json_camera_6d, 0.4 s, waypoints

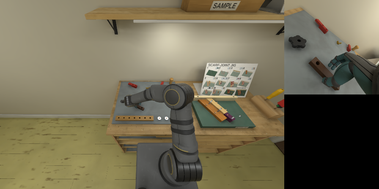R -36 90 785, 0 66 75, 48 -66 58, 33, tips 13 16 105, 20 62 105, 5 62 105. Base. Head 0 49. Camera 1545, 0 -66 -75
{"arm": {"position": [-0.036, 0.090, 0.785], "rotation": [-0.878, -0.360, 0.317, 0.480, -0.656, 0.582], "gripper": 0.033, "thumb": [0.013, 0.016, 0.105], "index": [0.020, 0.062, 0.105], "middle": [0.005, 0.062, 0.105]}, "base": [0.000, 0.000, 0.000], "head": [0.000, 0.849]}

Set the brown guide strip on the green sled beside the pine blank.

{"arm": {"position": [-0.036, 0.094, 0.789], "rotation": [-0.877, -0.361, 0.318, 0.481, -0.658, 0.579], "gripper": 0.024, "thumb": [0.014, 0.024, 0.103], "index": [0.019, 0.058, 0.105], "middle": [0.005, 0.058, 0.105]}, "base": [0.000, 0.000, 0.000], "head": [0.000, 0.849]}
